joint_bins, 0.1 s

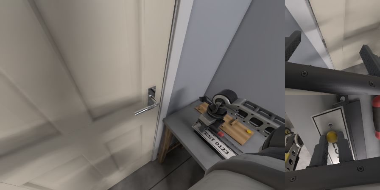R joints -40 53 30 120 -122 91 8, 241 -445 882, 0 0 -100, 0 -100 0, 18. L joints 97 134 -44 121 -51 79 -29, 221 445 1327, 83 -15 -54, -34 -90 -28, 110. Torso joints 484. Base. Head -26 41. Camera 116 -37 1365, 68 -33 -66, -44 -90 0

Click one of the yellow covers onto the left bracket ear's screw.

132 130 124 126 128 127 129 0 128 128 128 128 128 128 128 255 128 128 128 128 128 128
